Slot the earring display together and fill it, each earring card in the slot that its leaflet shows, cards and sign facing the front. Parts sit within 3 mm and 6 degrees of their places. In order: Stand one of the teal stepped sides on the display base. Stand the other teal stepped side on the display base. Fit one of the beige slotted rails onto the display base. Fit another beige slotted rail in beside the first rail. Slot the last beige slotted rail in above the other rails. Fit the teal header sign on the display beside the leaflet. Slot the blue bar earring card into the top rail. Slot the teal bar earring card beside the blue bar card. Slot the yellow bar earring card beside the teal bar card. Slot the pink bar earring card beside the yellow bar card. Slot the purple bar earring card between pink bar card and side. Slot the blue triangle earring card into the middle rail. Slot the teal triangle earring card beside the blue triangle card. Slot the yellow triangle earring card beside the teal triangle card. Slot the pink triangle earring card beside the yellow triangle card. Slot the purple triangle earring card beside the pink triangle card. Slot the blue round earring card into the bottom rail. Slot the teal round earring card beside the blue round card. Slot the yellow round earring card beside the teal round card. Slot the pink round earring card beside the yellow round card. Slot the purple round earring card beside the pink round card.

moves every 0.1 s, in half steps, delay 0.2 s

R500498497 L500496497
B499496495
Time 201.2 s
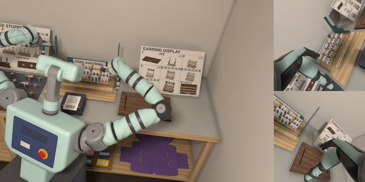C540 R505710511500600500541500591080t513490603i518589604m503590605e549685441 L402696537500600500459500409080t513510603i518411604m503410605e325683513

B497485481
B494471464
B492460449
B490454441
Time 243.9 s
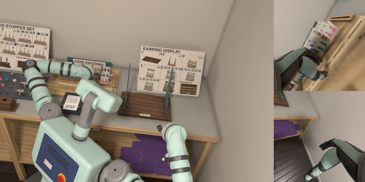C540 R565720404475596491591526532080t513490603i518589604m503590605e563708336 L450755557479598504494503400029t513482604i518440605m503440606e383706521

L499518499
L499522499
L499520499
L499510499
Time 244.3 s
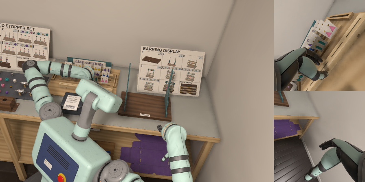C540 R565720404475596491591526532080t513490603i518589604m503590605e563708336 L450760557479598504494503400029t513482604i518440605m503440606e383707522

hold
hold
Lt500497500i500503500m500504500
Lt500495500i500505500m500506500
Li500505500
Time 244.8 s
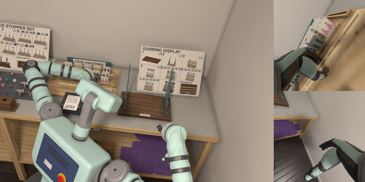C540 R565720404475597491591526532080t513490603i518589604m503590605e563708336 L450761557479598504494503400028t513481604i518440605m503440606e383707522

Lt500496500i500505500m500506499
Lt500497500i500505500m500501499
Lt500501500i500501500m500501500
Lt500496499i500502499m500502499
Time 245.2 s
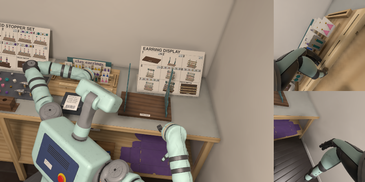C540 R565720404475596491591526532080t513490603i518589604m503590605e563708336 L450761557479598504494503400019t513478604i518446606m503445606e383707522

Lt500492498i499505498m500504499
L499496499t501489497i499506498
L499482499
L499466499i500506498m500504498
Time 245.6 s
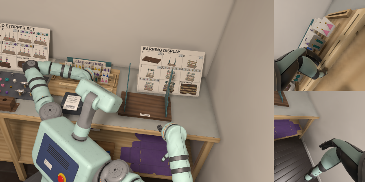C540 R565720404475596491591526532080t513490603i518589604m503590605e563708336 L450761557479598504494503400018t513477604i517446605m503446605e383707522

L500458497
L499456499t500490498
L499472499m501504499
hold
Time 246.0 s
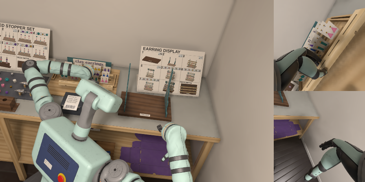C540 R565720404475597491591526532080t513490603i518589604m503590605e563708336 L449753557479598504494503400017t513477604i518446605m503446605e382706521

L500496500
hold
L500492497
L501472493
